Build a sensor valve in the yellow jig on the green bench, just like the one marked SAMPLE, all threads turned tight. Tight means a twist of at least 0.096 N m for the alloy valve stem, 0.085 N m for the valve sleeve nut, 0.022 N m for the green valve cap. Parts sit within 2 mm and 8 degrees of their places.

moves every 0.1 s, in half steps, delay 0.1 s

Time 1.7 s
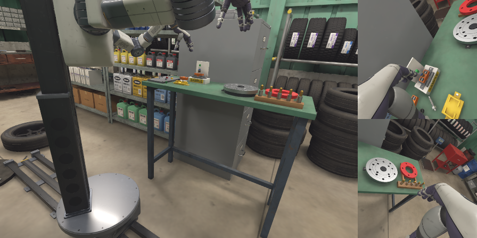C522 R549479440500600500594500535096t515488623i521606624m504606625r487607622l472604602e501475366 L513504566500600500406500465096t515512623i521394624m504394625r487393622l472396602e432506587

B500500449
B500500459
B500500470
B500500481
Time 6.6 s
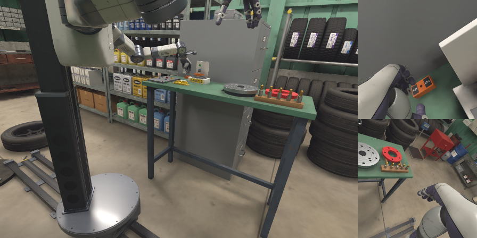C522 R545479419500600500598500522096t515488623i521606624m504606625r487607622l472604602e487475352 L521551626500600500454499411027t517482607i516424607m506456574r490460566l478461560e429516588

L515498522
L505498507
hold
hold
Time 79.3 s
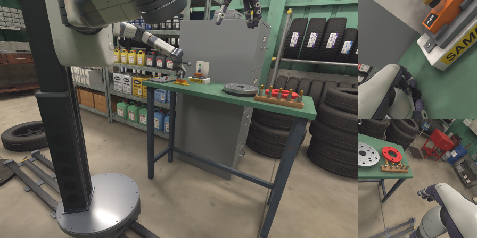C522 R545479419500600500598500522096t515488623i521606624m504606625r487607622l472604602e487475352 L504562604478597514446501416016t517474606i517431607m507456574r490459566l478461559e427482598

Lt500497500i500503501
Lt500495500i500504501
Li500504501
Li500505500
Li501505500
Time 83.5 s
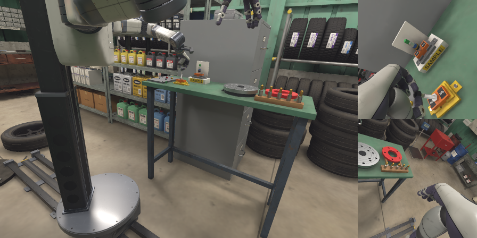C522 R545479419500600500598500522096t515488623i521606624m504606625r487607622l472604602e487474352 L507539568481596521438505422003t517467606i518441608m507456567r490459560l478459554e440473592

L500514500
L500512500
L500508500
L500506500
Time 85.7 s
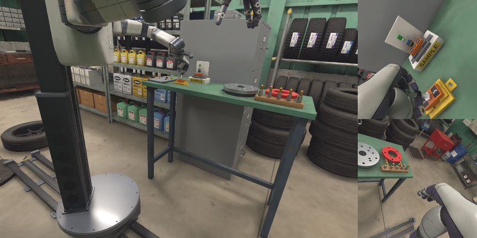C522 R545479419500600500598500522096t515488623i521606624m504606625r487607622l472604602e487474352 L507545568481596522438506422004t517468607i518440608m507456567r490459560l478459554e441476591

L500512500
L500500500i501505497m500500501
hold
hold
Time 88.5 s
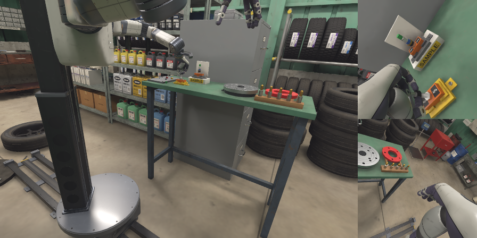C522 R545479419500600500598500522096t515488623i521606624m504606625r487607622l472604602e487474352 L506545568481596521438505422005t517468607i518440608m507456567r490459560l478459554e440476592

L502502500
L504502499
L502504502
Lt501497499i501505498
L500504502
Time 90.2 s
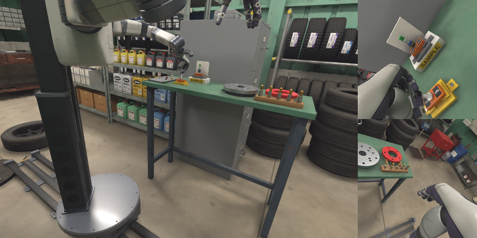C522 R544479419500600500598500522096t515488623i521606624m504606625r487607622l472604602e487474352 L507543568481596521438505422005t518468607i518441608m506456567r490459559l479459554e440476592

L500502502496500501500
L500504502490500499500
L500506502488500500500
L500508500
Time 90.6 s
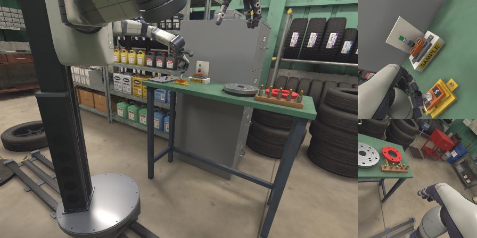C522 R545479419500600500598500522096t515488623i521606624m504606625r487607622l472604602e487474352 L507543568481596519438503421005t518468607i518441608m507456567r490459560l478459554e439476592

L500510500496500501500
L500514500
L500514500
L500500500
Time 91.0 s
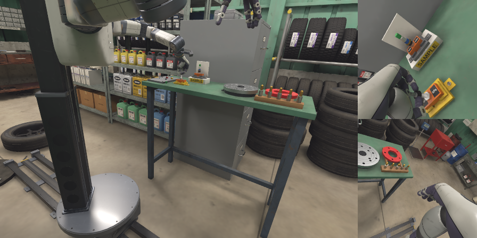C522 R545479419500600500598500522096t515488623i521606624m504606625r487607622l472604602e487474352 L507545568481597515438500421005t518468607i518441608m507456566r490459560l478459554e438477593

hold
hold
hold
hold
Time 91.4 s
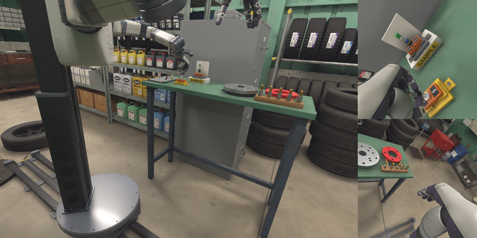C522 R545479419500600500598500522096t515488623i521606624m504606625r487607622l472604602e487474352 L507545568481597515438500421005t518468607i518441608m507456567r490459560l478459554e438477593

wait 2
L500504500
L500508500
L498514500
L500500500t500497498i501504498
hold
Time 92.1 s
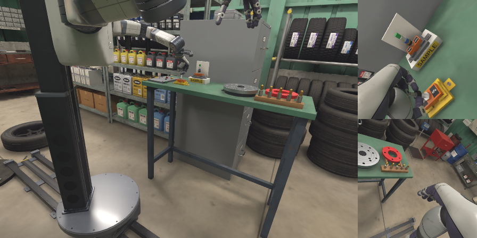C522 R544479419500600500598500522096t515488623i521606624m504606625r487607622l472604602e487474352 L507545568482597515438500421005t518468607i518441608m507456566r490459560l478459554e438477593

hold
Lr500500499
hold
hold
hold
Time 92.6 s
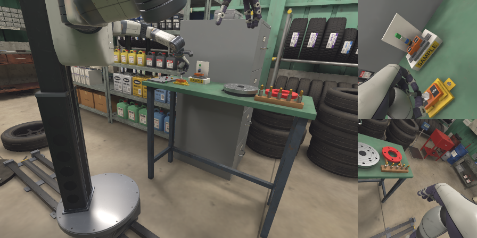C522 R544479419500600500598500522096t515488623i521606624m504606625r487607622l472604602e487474352 L507545568481597515438500421005t518468607i519441608m507456567r490459560l478459554e438477593

L500506500
L500510500r500500501
L498514500
L500500500
hold
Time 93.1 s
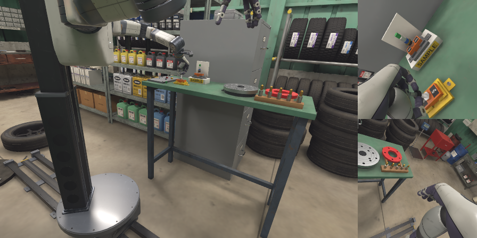C522 R544479419500600500598500522096t515488623i521606624m504606625r487607622l472604602e487474352 L507545568482597515438500421005t518468607i519441608m507456566r490459560l478459554e438477593

hold
hold
hold
hold
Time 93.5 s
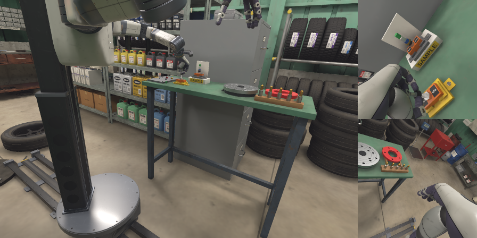C522 R544479419500600500598500522096t515488623i521606624m504606625r487607622l472604602e487474352 L507545568481597515438500421005t518468607i519441608m507456567r490459560l478459554e438477593

L500500500498500498500
L498496500495500493500
L498496500490500485500
L498496500483500478500
L498498500479500475500
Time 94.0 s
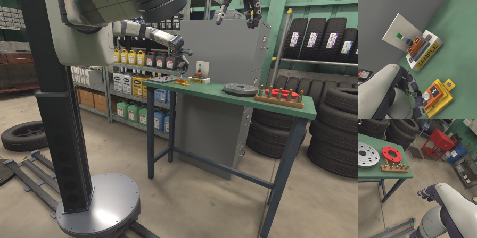C522 R545479419500600500598500522096t515488623i521606624m504606625r487607622l472604602e487474352 L507545568487599510438500421005t518468607i519441608m507456567r490459560l478459554e433478595

L498500502478500471500
L498504502480500474500
L498506502483500480500
L498510500488500487500
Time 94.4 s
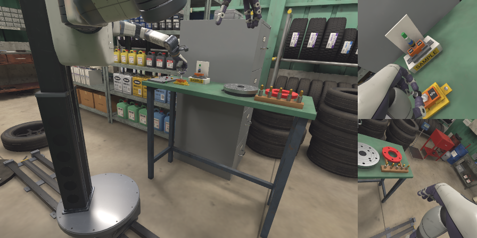C522 R544479419500600500598500522096t515488623i521606624m504606625r487607622l472604602e487474352 L507545568503600498438500421005t518468607i519440608m507456567r490459560l478459554e425479598

L500514500495500495500
L500518500
L500518500
L500518500
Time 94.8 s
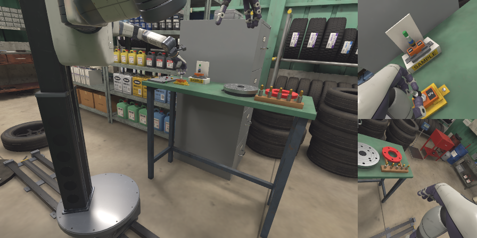C522 R544479419500600500598500522096t515488623i521606624m504606625r487607622l472604602e487474352 L507546568508599494438500421005t518468607i519440608m507456567r490459560l478459554e422480599

L500518500
L500518500502500502500
L500518500r500500499
L500516500m500500499l500500499
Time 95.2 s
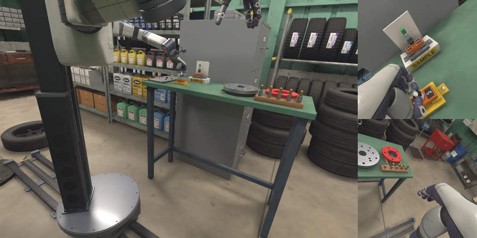C522 R544479419500600500598500522096t515488623i521606624m504606625r487607622l472604602e487474352 L507549567508599494438500421005t518468607i519440608m507456567r490459560l478459554e422481599

L500514500500500502500
hold
L500508500
hold
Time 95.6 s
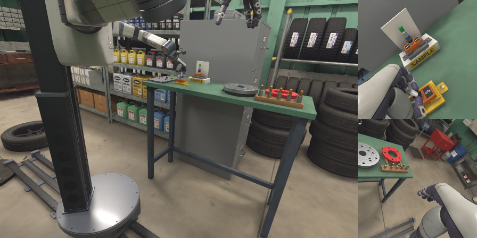C522 R544479419500600500598500522096t515488623i521606624m504606625r487607622l472604602e487474352 L507551568508600494438500421005t518468607i519440608m507456566r490459559l478459554e423482599

hold
L500506500
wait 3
Lt500499499i500502499
Lt500501500i500499500
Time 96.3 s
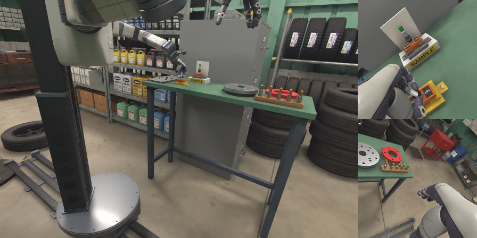C522 R544479419500600500598500522096t515488623i521606624m504606625r487607622l472604602e487474352 L507551568508600494438500421005t518468607i519440608m507456566r490459559l478459554e423482599

Lt500503500i500497500
Lt500505502i500495500
Lt499510501i499489500m500500502r500500502l500500502
Lt499507501m500500505r500501504l500500503
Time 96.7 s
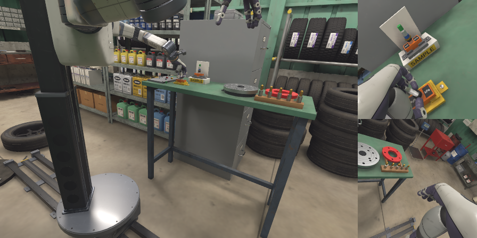C522 R545479419500600500598500522096t515488623i521606624m504606625r487607622l472604602e487474352 L507552568507600494438500421013t518474608i518435608m507456567r490459560l478459554e423482599

Li498494500m500500506r500501504
Lt500500499i499499500m500500505r500501504
Ll500500502
L498498502m499500502r500500502l501501503
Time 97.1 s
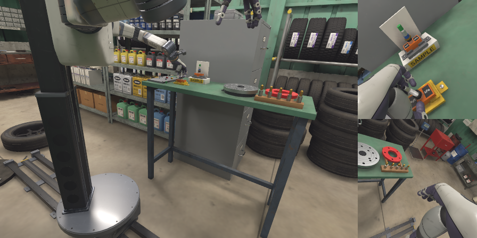C522 R545479419500600500598500522096t515488623i521606624m504606625r487607622l472604602e487474352 L507552568507600494438500421020t517477607i517429608m507456573r490460565l478460557e423482599

L498482502t500500499
L498460502e494478503
L500432500
L500416500
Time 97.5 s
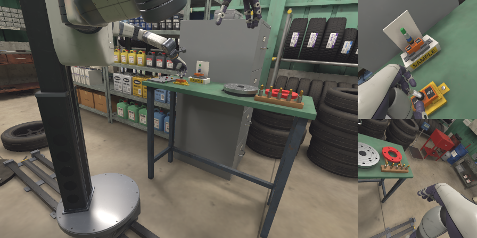C522 R545479419500600500598500522096t515488623i521606624m504606625r487607622l472604602e487474352 L507545568507600494438500421019t517477606i517429608m506456574r490460566l479460559e422479599

L494420501500508500500
L484442502500520502500
L467474508500540502500
L451498510502560502500
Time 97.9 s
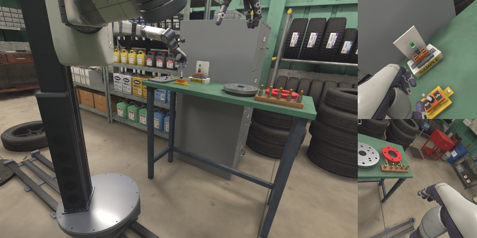C522 R545479419500600500598500522096t515488623i521606624m504606625r487607622l472604602e487474352 L505534568506600494432500427019t517477606i517429608m506456574r490460566l479460559e418476600

L433516515502580502500
L423524514502592502500
L423526514502592500500
L429526513502588500500
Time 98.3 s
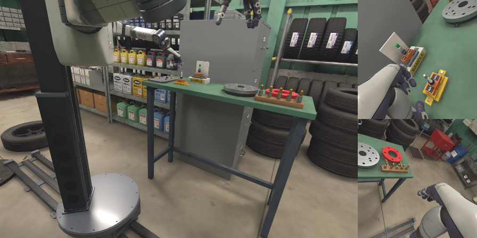C522 R544479419500600500598500522096t515488623i521606624m504606625r487607622l472604602e487474352 L491537571501600494403500477019t517477606i517429608m506456574r490460566l479460559e391478602

L435524513502582500500
L437524512502580500500
L435524513502580500500
L433524513502582498500
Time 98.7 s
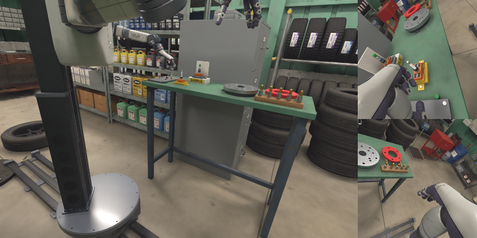C522 R545479419500600500598500522096t515488623i521606624m504606625r487607622l472604602e487474352 L480541573499600495403500522019t517477606i517429608m506456574r490460566l479460559e380479601

L431524513502586498500
L427526514502590498500e485506494
L425526514502594498500e496508499
L423526512502598498500e506506499
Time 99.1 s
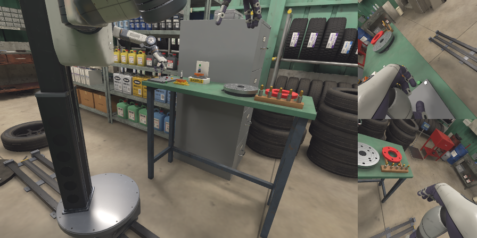C522 R544479419500600500598500522096t515488623i521606624m504606625r487607622l472604602e487475352 L465547576498600498434500576019t517477606i517429608m506456574r490460566l479460559e374479599

L419528513502602498500e512500502
L419528513500600498500e516498502
L425526514500592500500e516500502
L437522512500578500500
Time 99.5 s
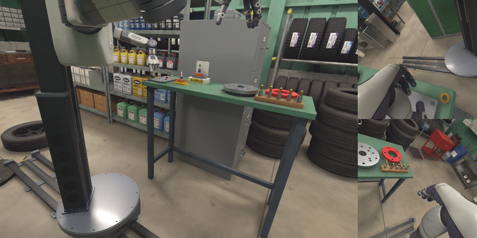C522 R544479419500600500598500522096t515488623i521606624m504606625r487607622l472604602e487474352 L450551578500600499491501600019t517477606i517429608m506456574r490460566l479460559e375479600

L451518510502562500500
L467514506502542500500
L482506504502522500500
hold
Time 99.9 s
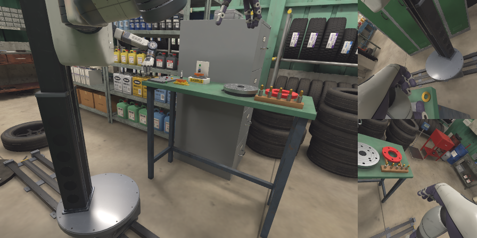C522 R545479419500600500598500522096t515488623i521606624m504606625r487607622l472604602e487474352 L443554580501600500522500598019t517477606i517429608m506456574r490460566l479460559e376479600

L500500500
hold
hold
hold
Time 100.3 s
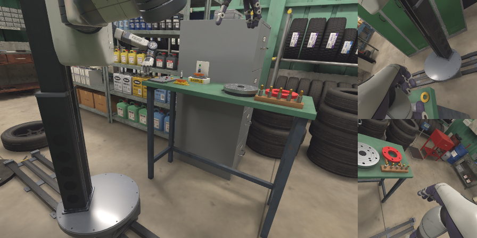C522 R545479419500600500598500522096t515488623i521606624m504606625r487607622l472604602e487474352 L443554580500600500523500597019t517477606i517429608m506456574r490460566l479460559e376479600

L500516500
L500532500
L500540500
L500536500
L500526500
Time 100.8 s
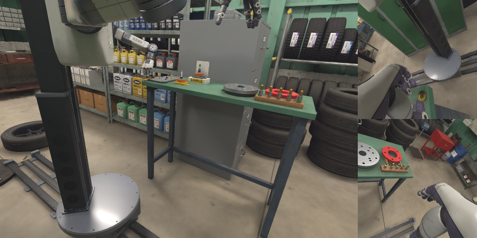C522 R545479419500600500598500522096t515488623i521606624m504606625r487607622l472604602e487474352 L443559580500600500523500597019t517477606i517429608m506456574r490460566l479460559e378480600

L500516500
L500508500
hold
hold
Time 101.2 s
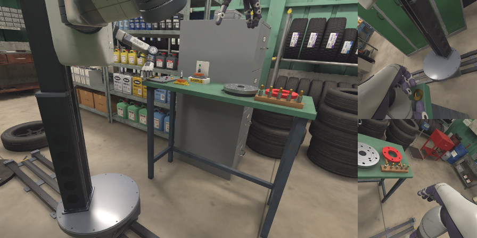C522 R544479419500600500598500522096t515488623i521606624m504606625r487607622l472604602e487474352 L443562580500600500523500597019t517477606i517430607m506456574r490460566l479460559e380480601

Li500499501
hold
L500502502498500502500t500495500i500504501
L500504502496500503500
Li500505500
L500504502498500500500i500505500
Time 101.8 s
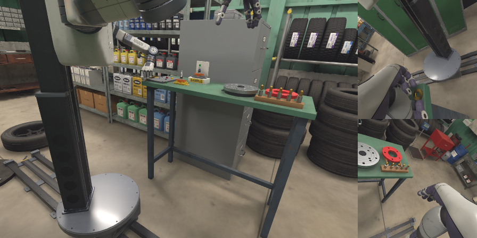C522 R544479419500600500598500522096t515488623i521606624m504606625r487607622l472604602e487474352 L443562580499600499523502597014t517474606i517432607m506456574r490460566l479460559e381480601

Lt500498500
Lt500503501i501504501
Li501504501
Li501505501
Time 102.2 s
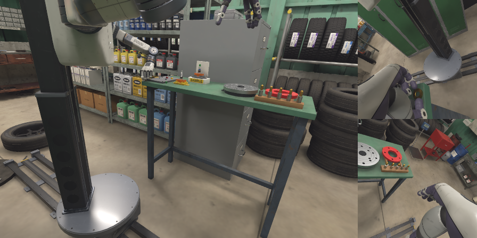C522 R544479419500600500598500522096t515488623i521606624m504606625r487607622l472604602e487474352 L443562580499600498523502597011t517473606i518437607m506457574r490460566l479460559e381480601

Li500505500
Lt500502500i500505500
Lt500499500i500501500
Lt500495499i500502499m500500498r500499498l500500498
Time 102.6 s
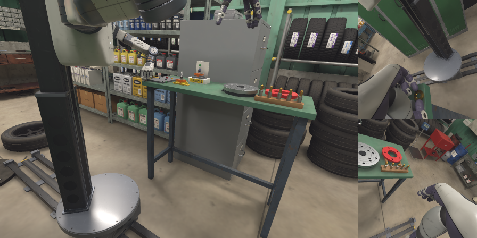C522 R544479419500600500598500522096t515488623i521606624m504606625r487607622l472604602e487474352 L443562580499600498523502597011t517475606i518442608m506456574r490460566l479460559e381480601

Lm501500497r500500497
Li500503499l500500497
L500498500t501497499i501505498m500500497r500500497
L498484500m500500497r500500497l501500498
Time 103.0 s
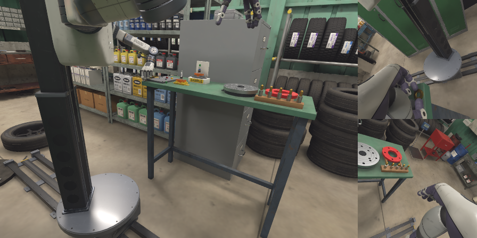C522 R544479419500600500598500522096t515488623i521606624m504606625r487607622l472604602e487474352 L443562580499600498523502597009t517472606i518440608m507456571r491460563l479460557e381480601

L500464500m500500497l501499498
L500440500t500497498m500500497r499500497l501499498
L512426496500496500500
L529422494500488500500t499498498i501506497m500500497r500499497l500500498
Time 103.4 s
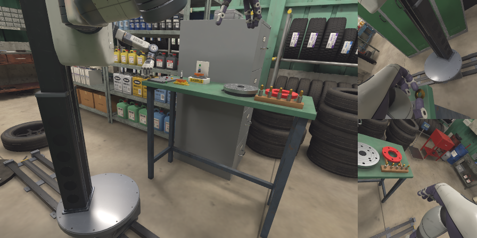C522 R545479419500600500598500522096t515488623i521606624m504606625r487607622l472604602e487474352 L443555580499600498522502597008t518471607i518440608m506456567r490460560l479460554e377479600

L559432488500478500500
L588446482500466500500t500496498i501506498m500500497r500499498l500500498
L608460480500460500500i500503500m500499498l500499498
L612468479500456500500t500498502i500501503m500500510r500501509l500501507
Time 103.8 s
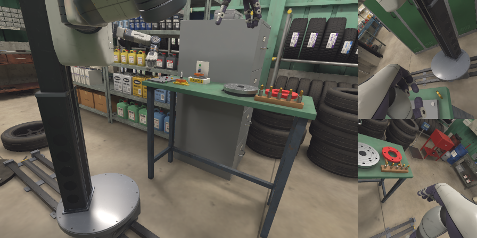C522 R544479419500600500598500522096t515488623i521606624m504606625r487607622l472604602e487474352 L452543578500600498510502599003t517469605i519446605m507456565r491459557l479460553e381479601

L579480486502470500500t500497502i500502502r500501509
Lt500496501i500502501
Lt500495500
L498500500t500495500
